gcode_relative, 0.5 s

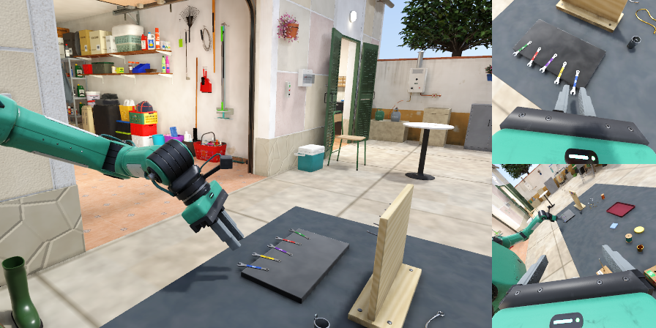R 380 -361 331, 41 83 -39, 76 -54 -35, 110. L 613 417 75, 59 18 -78, 9 -98 -15, 20. Camera 813 -145 388, -29 92 -24, 95 31 1

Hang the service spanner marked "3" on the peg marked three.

T2 G91 G1 X10.4 Y2.4 Z-4.6 A-1.9 B7.3 C-0.4 S20.0
